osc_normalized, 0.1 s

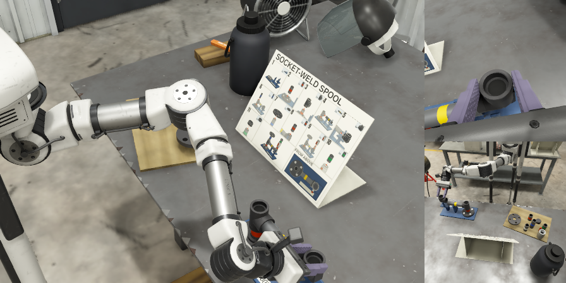R 572 -561 177, 83 -20 -51, -23 -97 1, 45. Base. Camera 13 -904 1045, 48 58 -66, 76 -65 -1

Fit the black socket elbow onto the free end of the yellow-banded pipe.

[0.002, 0.001, -0.049, 0.000, 0.000, 0.000, 0.35, 0.000, 0.000, 0.000]
